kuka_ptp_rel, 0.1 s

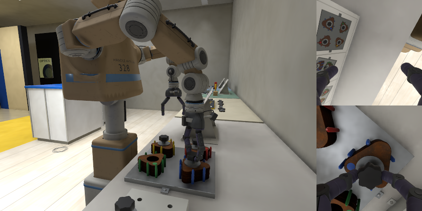R joints 99 21 -127 85 -58 11 -150, 433 -240 91, 0 0 -100, 57 -82 0, 32, tips 0 -23 145, 0 25 146. L joints 106 21 -118 130 -64 -3 -142, 277 184 135, 0 0 -100, -92 -40 0, 102, tips 0 60 146, 0 -59 147. Torso joints 616. Base. Camera 484 -810 352, -28 94 -17, 96 29 0

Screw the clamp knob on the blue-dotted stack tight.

R: PTP_REL {A1 -1.31, A2 0.55, A3 2.31, A4 -0.70, A5 -1.83, A6 -0.99, A7 10.69}
R: GRIP(16.8)
